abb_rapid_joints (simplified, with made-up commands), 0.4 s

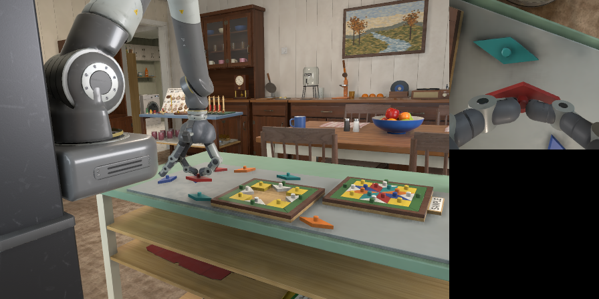R joints 1 30 18 125 -22 31 -92, 471 125 74, -1 5 -100, -35 93 5, 4, tips 0 -16 158, 30 110 169, 0 12 160, -30 120 161. Torso joints 738. Base. Camera -268 -619 357, 75 64 -19, 64 -77 -4
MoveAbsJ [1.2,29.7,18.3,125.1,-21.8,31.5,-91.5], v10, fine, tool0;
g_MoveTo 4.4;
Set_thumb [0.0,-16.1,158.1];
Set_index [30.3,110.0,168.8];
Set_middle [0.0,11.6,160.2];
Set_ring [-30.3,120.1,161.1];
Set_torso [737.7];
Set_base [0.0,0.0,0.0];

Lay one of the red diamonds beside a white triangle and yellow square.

MoveAbsJ [13.5,30.8,19.0,123.2,-24.3,33.2,-105.7], v300, fine, tool0;
g_MoveTo 0.0;
Set_thumb [0.0,-11.0,155.0];
Set_index [30.3,114.5,165.3];
Set_middle [0.0,4.2,156.4];
Set_ring [-30.3,124.9,156.3];
Set_base [0.2,0.0,0.0];
